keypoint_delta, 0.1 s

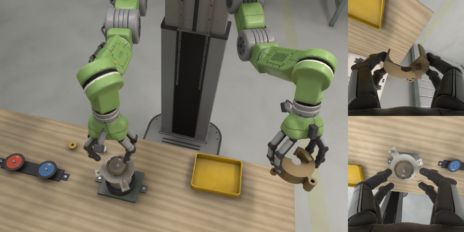R -139 683 415, -2 100 -8, -100 -1 8, 58, tips 18 -37 147, 18 37 147, -18 37 147, -18 -37 147. L 334 663 385, 7 93 -37, 98 1 19, 80, tips 19 49 146, 18 -47 147, -18 -47 147, -18 49 147. Base. Camera 859, 3 78 62, 100 -3 0

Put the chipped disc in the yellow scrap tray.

R504498486507500517498500518t500500500i500500500m500501500r500499500 L501499502484500496514500502t499469495i504551486m504550486r504447485 B500500500
